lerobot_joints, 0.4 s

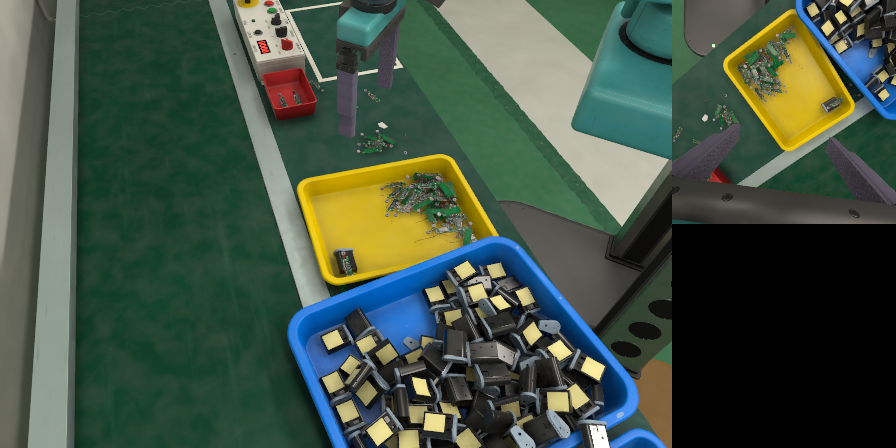R joints -46 103 79 0 -103 46, 453 422 1000, 0 0 -100, 0 100 0, 128. Torso joints 611. Camera 190 1035 1509, 29 -56 -77, -89 -47 1
{"j1.pos": -46.3, "j2.pos": 103.2, "j3.pos": 79.4, "j4.pos": 0.0, "j5.pos": -103.2, "j6.pos": 46.3, "grip.pos": 100, "t1.pos": 611.4}

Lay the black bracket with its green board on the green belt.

{"j1.pos": -48.3, "j2.pos": 101.3, "j3.pos": 88.0, "j4.pos": 0.0, "j5.pos": -101.3, "j6.pos": 54.8, "grip.pos": 69, "t1.pos": 611.4}
